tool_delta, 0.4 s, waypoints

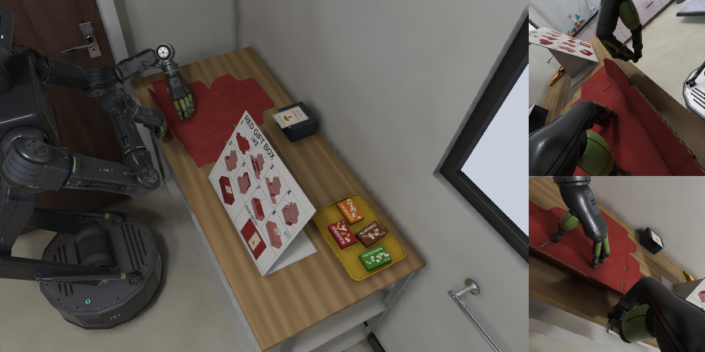R -366 1136 1074, 2 100 0, 95 -1 31, 0, tips 14 39 124, 21 48 125, 4 49 124, -12 51 122, -28 53 110. L -313 1173 1237, 2 100 -1, -44 2 90, 96, tips 12 9 124, 20 -102 125, 2 -105 124, -13 -103 122, -28 -101 104. Base. Camera 1188, 2 79 61, 100 -3 0

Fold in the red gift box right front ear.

R500497500500500501500t500504498i500502500m500499500r500500500l500500500 L506502510498502502499t502499500i500500500m502502501l500500500 B500500500
